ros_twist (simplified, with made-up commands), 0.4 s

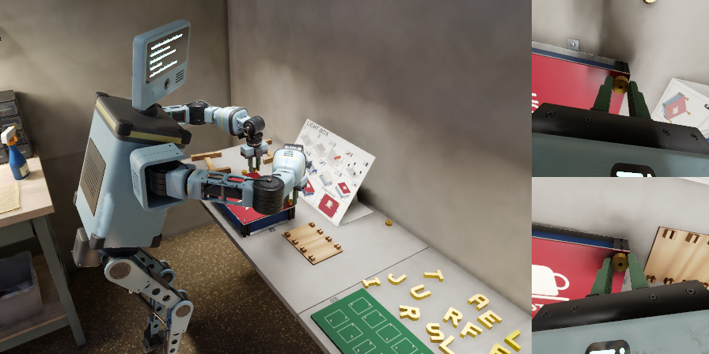R 516 -293 949, -1 -1 -100, 38 -93 0, 25. L 517 -10 954, 0 0 -100, 100 -1 0, 24. Base. Camera -266 -1352 1842, 46 73 -51, 85 -53 1

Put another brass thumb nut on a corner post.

right_twist: {linear: {x: 0.000, y: 0.000, z: 0.000}, angular: {x: 0.00, y: 0.00, z: 0.00}}
right_gripper: {position: 0.000}
left_twist: {linear: {x: 0.000, y: 0.000, z: -0.012}, angular: {x: 0.00, y: 0.00, z: 0.00}}
left_gripper: {position: 0.000}
cmd_vel: {linear: {x: 0.000, y: 0.000}, angular: {z: 0.000}}
